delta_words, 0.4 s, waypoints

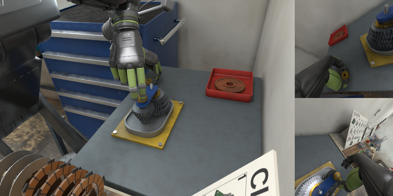R -43 272 433, 0 100 0, 3 0 -100, 44, tips 17 17 125, 23 77 126, 6 76 125, -10 42 59, -22 40 54. L -26 396 685, 0 100 0, -100 0 6, 20, tips 15 -28 124, 24 -62 125, 6 -63 125, -10 -41 57, -22 -41 52. Base. Camera 410, -5 57 82, 100 8 0

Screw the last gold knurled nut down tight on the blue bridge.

R left 20 up 19 near 41 ccw 17 open 1t499500500i500500500m500501500r500499505l500499504 L down 1 tipaway 0 close 14t501483495i498507498m499507497r500499499l501501500 B500500500
